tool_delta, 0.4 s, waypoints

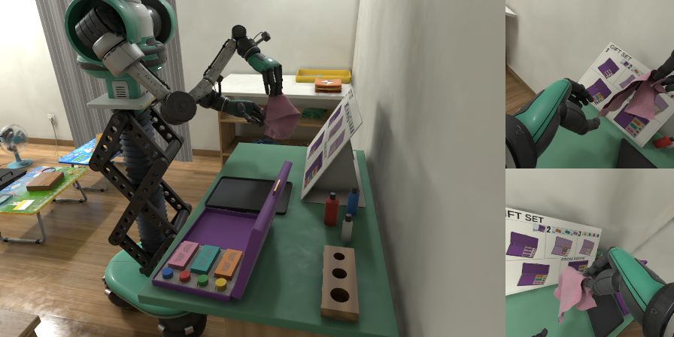R 77 273 1130, 26 96 -5, 61 -20 -77, 0, tips 13 40 124, 20 52 126, 3 51 126, -13 47 122, -28 49 110. L 14 399 1209, 57 41 -71, -78 0 -62, 36, tips 15 -22 125, 21 -72 126, 4 -73 125, -12 -72 121, -27 -75 109. Base. Camera 1358, -1 45 90, 100 2 0

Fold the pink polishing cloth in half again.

R500500500500500500501t503517494i499488496m501494497r500501500l500500500 L500501500500500500501t500500500i500499500m500500500r500500500l500499500 B500500500
